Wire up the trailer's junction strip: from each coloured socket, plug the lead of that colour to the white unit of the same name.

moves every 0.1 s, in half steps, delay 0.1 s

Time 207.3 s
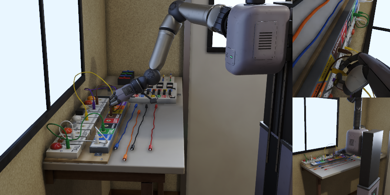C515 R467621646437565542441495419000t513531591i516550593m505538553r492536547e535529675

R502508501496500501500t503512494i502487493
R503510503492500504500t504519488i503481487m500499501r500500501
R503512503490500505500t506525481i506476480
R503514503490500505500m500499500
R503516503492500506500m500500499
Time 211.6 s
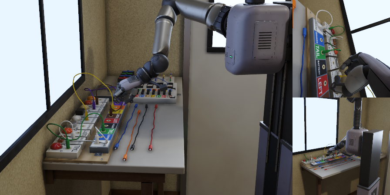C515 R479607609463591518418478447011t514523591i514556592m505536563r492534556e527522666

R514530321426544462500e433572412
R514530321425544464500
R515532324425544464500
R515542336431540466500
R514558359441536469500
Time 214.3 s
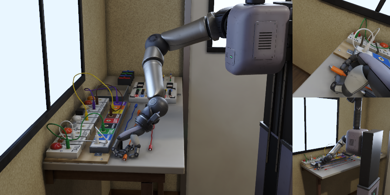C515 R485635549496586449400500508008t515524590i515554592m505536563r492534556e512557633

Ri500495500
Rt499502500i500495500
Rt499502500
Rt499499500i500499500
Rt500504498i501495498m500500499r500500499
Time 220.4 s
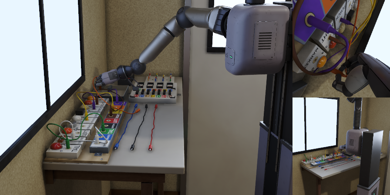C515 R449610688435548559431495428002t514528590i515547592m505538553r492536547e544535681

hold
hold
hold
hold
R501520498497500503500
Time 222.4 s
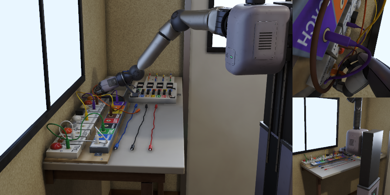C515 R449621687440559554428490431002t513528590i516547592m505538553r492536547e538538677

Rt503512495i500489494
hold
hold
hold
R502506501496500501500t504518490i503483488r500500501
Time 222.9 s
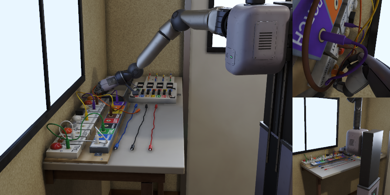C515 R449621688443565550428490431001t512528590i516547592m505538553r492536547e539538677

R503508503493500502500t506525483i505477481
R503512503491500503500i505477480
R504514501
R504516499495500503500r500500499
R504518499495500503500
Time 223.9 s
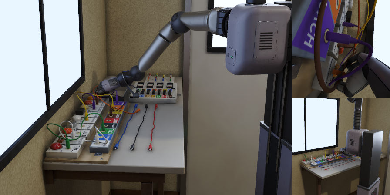C515 R449623688439565545429480433000t511529590i515547592m505538553r492536546e538540677

R503516499503500497500
R501510498508500490500
R501506498511500487500
R499502496511500487500e511492506
R499498496510500489500
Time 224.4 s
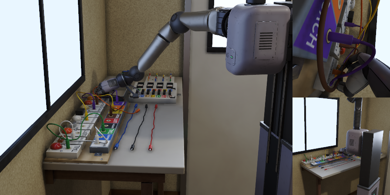C515 R449623688440566546428483432000t510529590i515547592m505538553r492536547e537540676

R501496496t508525482i506476479
hold
hold
hold
hold
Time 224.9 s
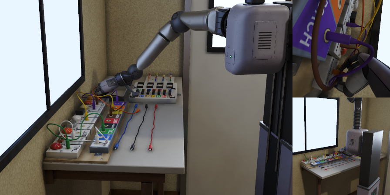C515 R449623688444567549428489432000t511529591i515547593m505538553r492536546e539539677

hold
Re487492494
R501498496e475484485
Re468480481
Re466474476
Re459476471
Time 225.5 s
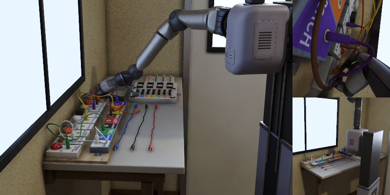C515 R449623688444567549428489432000t511529591i515547593m505538553r492536546e536538676

Re456474466
hold
Rt506523485i505478482m500500501r500500501
Rt504512494i502490492m500499504r500499504
Rt504499499i500504498m500498507r500499506
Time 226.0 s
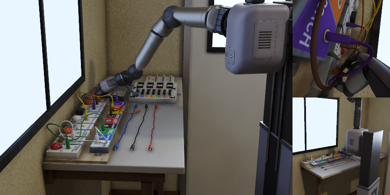C515 R449623688444567549428489432000t511529591i516547593m505537553r492536547e530534671

Rt503494500i499509499m500500505r500498508
Rt503493500i498510499m500500505r500498507
Rt502493500i498509500m500501504r500499506
R501498498t500498500i498506500
hold
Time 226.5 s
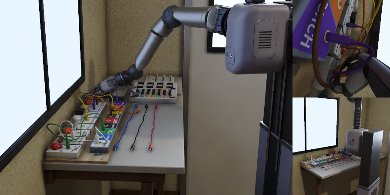C515 R449623688444567549428489432012t515522590i515557591m506536561r492533556e530534671

Ri499501500
hold
R505486491i499499500
R517464480i499498500m499500501e486450485
R528434467r499500500
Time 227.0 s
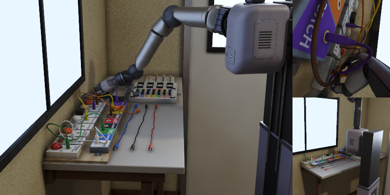C515 R449622687444567549428489432012t514523590i514558591m505537562r492534557e530533671

R537402460i500498500r500500498
R555396455499492496500
R579412448499480489500i500498500
R605456445498464480500
R624502438496450473500i500499500
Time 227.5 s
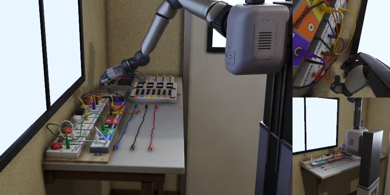C515 R458606679443568546432491428011t514523590i514556592m505537563r492534556e534515671

R632542439495442471500
R632566441496440469500
R612582449496450473500
R585594461497462478500
R553596474498476487500
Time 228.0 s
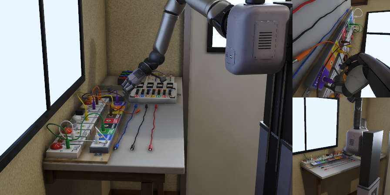C515 R482615668444579524460499408011t514523590i514556592m505537563r492534556e539509672

R528590486498486493500e495578521
R513574494e503572522
R505556497
R503540499
R503528499
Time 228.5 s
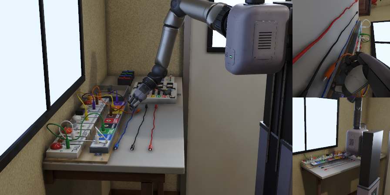C515 R487631666445582518468500405011t514523590i514556592m505537563r492534556e538522676

R505516497
R508508496
R513502494
R519502494
R522502492
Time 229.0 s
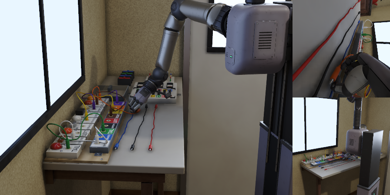C515 R488634665445581518468499405011t514523590i514556591m505537563r492534556e538526677

R521502494
R516502495
hold
Ri500499500
R505502497
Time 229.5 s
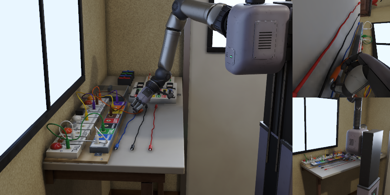C515 R490634664445581518468499405011t514523590i514556591m505537563r492534556e540525677

hold
hold
hold
R505472497i500499501
R503442497503498497500
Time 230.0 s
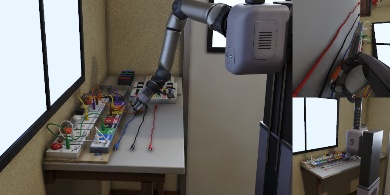C515 R490634664445581518468499405011t514523590i514556591m505537563r492534556e540525677

R503414497511486485500
R503406499522472474500
R503426499534460461500i500500499
R502450501539452454500
R503474499543448449500
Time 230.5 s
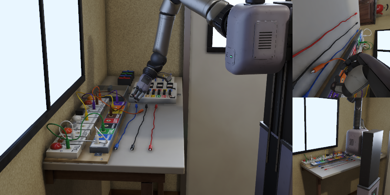C515 R491620664454586520483514402010t514523590i514556592m505537563r492534556e533509667

R503488499541446446500
R503494497537444445500
R504496495534442444500
R504498495530442443500
R504498495526442441500
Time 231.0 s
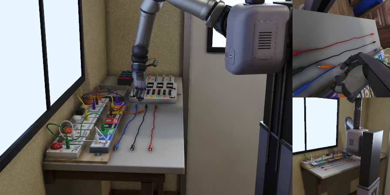C515 R493618665476592531528537411010t514523590i515556592m505537563r492534556e516506638

R505498497520444439500
R505496497517444436500
R505498497513444435500e477596431
R505502497512444434500e483608437
R505516497511446436500
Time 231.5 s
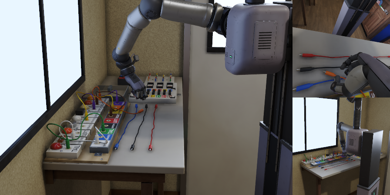C515 R494618665501592539572526435010t514523590i515556592m505537563r492534556e508520619

R505532497510448440500e500638449
R506552496509460454500e508636465
R506564496506474470500
R504552495
R503534497
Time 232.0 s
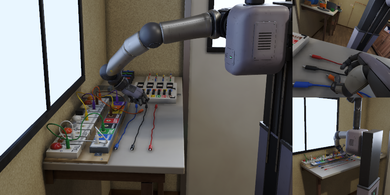C515 R495625665519586547592501460011t514523590i515556592m505537563r492534556e508544610

hold
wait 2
R503498499
R503500499
R502512501500506500500
R502524501500510500500
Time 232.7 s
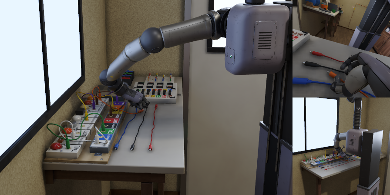C515 R495629665520586548592501461011t514523590i515556592m505537563r492534556e508549611

R502532501
R502532501
R503524499
R501516498
R501508498500500500500
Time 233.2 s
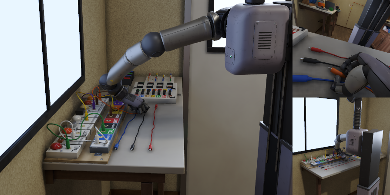C515 R495634665522586547590500457011t514523590i515556592m505537563r492534556e509554616

hold
R503504499
hold
Rt498500501
hold
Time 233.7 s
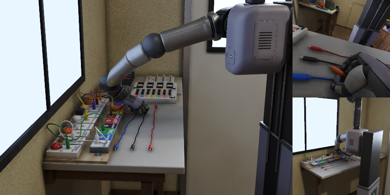C515 R495635665522586547590500457010t516523590i515556592m505537563r492534556e510555616

Rt498503501i500496500m501500500
Rt499504501i500495500
Rt499503501
Rt499499500i501495500
Ri501495500
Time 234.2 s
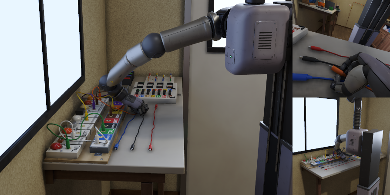C515 R495634665522586547590501457008t516524590i515553592m505537563r492534556e510555616

Ri501495500
Ri501495500
Ri500495500
Ri500495500
Ri500497499
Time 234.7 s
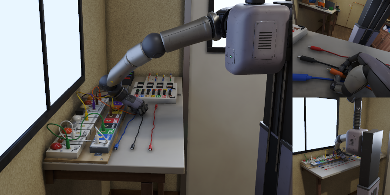C515 R495635665522586547590501457005t516523589i516546592m506537563r492534556e510555616

Rt499504500i501496498m500500499r500500499
Rt500508498i502493495m500500497r500500497
R503498499t500511496i502490493
R504474499t500511496m500500497
R504442499500502500500i499489493m500500497r500500498
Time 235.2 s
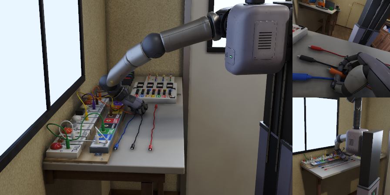C515 R495635665522586547590501457003t516525590i519544592m506537561r492534553e510555616

R499404497498506506500t500511495r500500498
R495378496497512516500m500500497r500500498
R487376494492524531500
R481388494488536547500m500500497r500500498
R477416492485544556500
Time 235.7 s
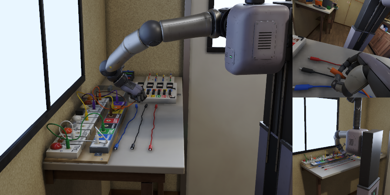C515 R494619664518588544588506452002t515526591i516544592m506537557r492534551e507540610

R475440492483548562500
R475458492483550564500m500500498r500501498
R473470491483550564500
R474474489483550564500
R474478489485550564500
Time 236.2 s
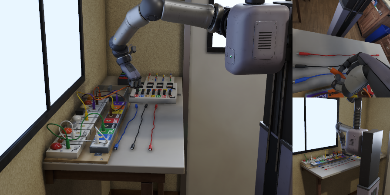C515 R488607663493595532561529426002t515526591i516544592m506537554r492535548e508519612

R474478489485550564500m500501499r500501499
R475478492485550564500e531422546
R475480492483550564500
R475480492483550564500
R476480490483550564500
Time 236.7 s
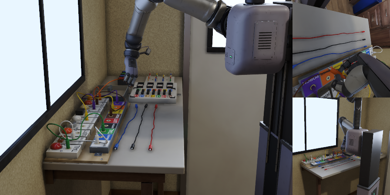C515 R482603661463588528518537409002t515526591i516544592m506538552r492536547e513504620

R474480489485550564500
R475480487483550564500
R474482489483550564500
R473488491483550564500
R471500492485550564500
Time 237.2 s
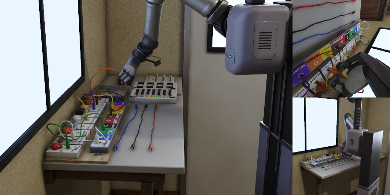C515 R476599659439571535473523406002t515526591i516544592m506538552r492536547e519496631

R472526497487546559500
R472552501490540549500
R476572509493528533500
R482582511
R489580509499508508500
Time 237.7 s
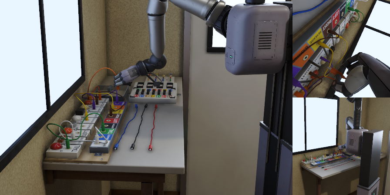C515 R470604659428550548443498418002t515526591i516544592m506538552r492536547e516507642

R494572506
R497550503
hold
Rt501511495i503488492
hold
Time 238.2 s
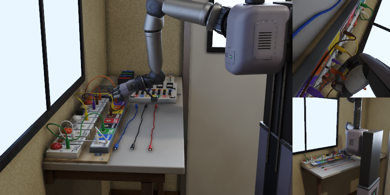C515 R468616660428548551440496420002t515526591i516544592m506538552r492536547e513521645

hold
R498502493507500504500
R496508492512500508500
R497510491511500510500
R499510496
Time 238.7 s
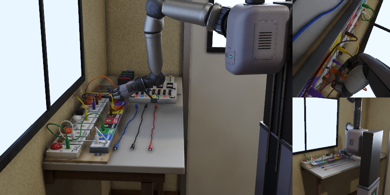C515 R468617660428547551440496420002t515526591i516544592m506538552r492536547e513523644

R501510496503500503500
R503510499
R503510499497500495500
R501510498492500491500
R501506498487500483500
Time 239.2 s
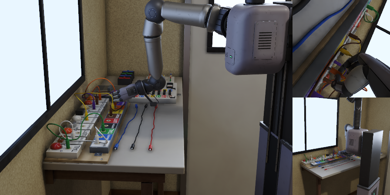C515 R467619660426542553441498420002t515526591i516544592m506538552r492536547e512526644

R503506499479500476500
R502506501474498470500
R502506501473498468500
R502504501479498474500
hold
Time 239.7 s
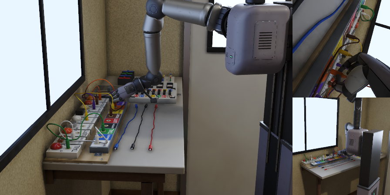C515 R467621659433559546441496420002t514526591i516544592m506538552r492536547e513521645

hold
hold
hold
hold
hold
hold
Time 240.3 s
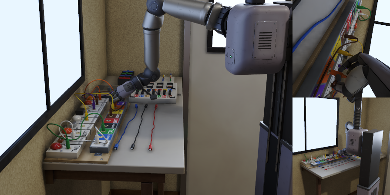C515 R467621659437565543441496419003t514526591i516544593m506538552r492536547e513519645

R504504501496500501500t502514493i504485490m500500501
R503508503491500503500t503522487i505479482r500500501
R505510504488500504500t504525483i507476478
R505512504487500506500t504526483i506476477
R505516504490500505500
R504518501492500504500r500501499
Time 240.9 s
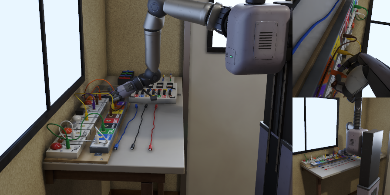C515 R468621660435566539441489420002t514527591i516545593m506538553r492536548e514521647

R504520501493500502500
R504518501495500503500t506525482i507475475m500500499
R504514501495500503500
hold
R503508499501500496500
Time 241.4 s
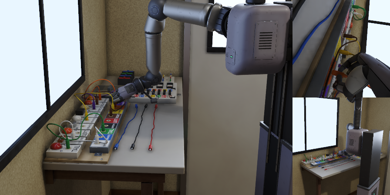C515 R468623660433565536442485420001t512528590i515545593m506538552r492537547e515524650

R501504498507500492500
R501500498510500491500
R501498496509502492500
hold
hold
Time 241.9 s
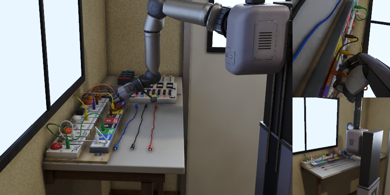C515 R468623660436566539441490420001t512528591i515545593m506538552r492537547e514522648

R503498499
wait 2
Rt505523484i506477478m500500501r500499501
Rt504514492i503488489m500499504r500498503
Rt502501499i500504497m499501506r500499506
Rt502496501i499510498m499499508r500498508
Rt502494502i499511499
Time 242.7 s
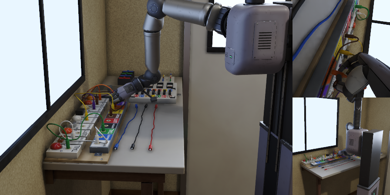C515 R468623660436566539441491420001t513528590i516546592m506537556r492535549e514522647

Rt501494501r500499506
Rt500498499i499503500m500500502
Rt500500499
Ri500499500
hold
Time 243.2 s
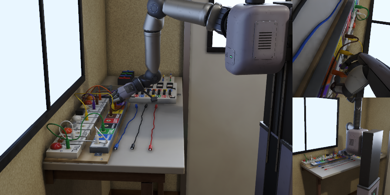C515 R468623660436566539441491420011t514523591i514556591m505537562r492534557e514522648

R507486492
R520466484r499500500
R532434473
R542404468501498498500r500500499
R548392470505488491500r500500498
R554404484511474479500
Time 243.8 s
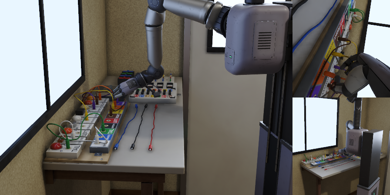C515 R471617658436566539441491420010t515523591i515555591m505537562r491534557e515514646

R554432503518458466500r500500499
R551466519523448457500
R545492528525444451500
R542506531525442449500
R542514533525440449500
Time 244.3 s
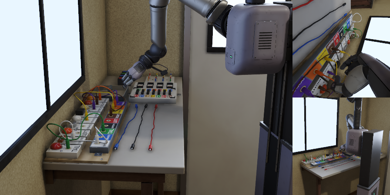C515 R481603656441574532460507409011t515523591i515556591m505537562r491534556e520498638

R542516533527440450500
R542518531527440450500
R540516530527440450500
R540516530526440448500
R540516530526440448500
